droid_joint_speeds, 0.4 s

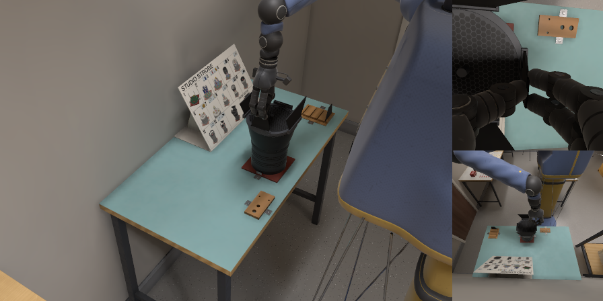R joints 91 55 -106 127 -71 -6 70, 573 -250 1073, 0 13 -99, 0 99 13, 0, tips 0 -10 176, 15 8 178, -15 8 177. Torso joints 925. Base. Camera -36 996 2070, 40 -65 -65, -85 -52 0

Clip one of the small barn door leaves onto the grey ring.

[-0.02, -0.07, -0.02, -0.02, -0.05, -0.06, 0.06, 1.00, 0.000, 0.000, 0.000, 0.000, 0.000, 0.000, 0.000, 0.000, 0.000, 0.000, 0.000, 0.000, 0.000]
